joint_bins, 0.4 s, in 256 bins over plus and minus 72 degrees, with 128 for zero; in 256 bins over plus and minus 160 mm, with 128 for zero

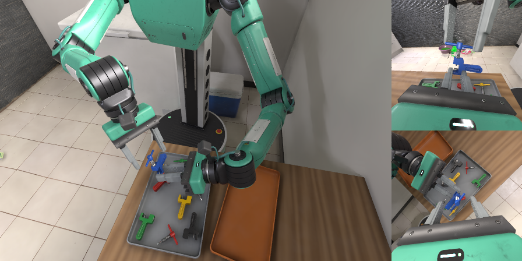R joints 74 -7 -64 63 -115 85 2, 660 205 988, 12 35 -93, 88 -46 -6, 68. L joints 30 38 -20 84 -71 68 -83, 665 238 922, 26 -92 -28, -95 -20 -23, 20. Torso joints 628. Camera 876 428 1408, -60 -26 -76, -38 93 -1

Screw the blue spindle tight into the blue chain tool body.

133 130 120 128 136 123 39 157 128 128 128 128 128 128 128 1 128
